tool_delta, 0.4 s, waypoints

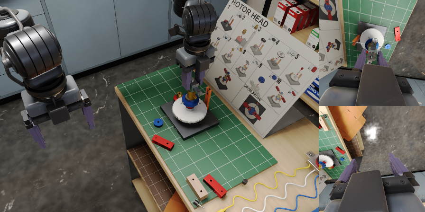R -199 492 364, 0 100 0, -88 0 -48, 94. L 94 594 615, 0 100 0, -88 0 -48, 34. Base. Camera 1619, 0 75 66, 100 0 0

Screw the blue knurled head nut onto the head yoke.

R500500500 L488546458500500470512 B500500500
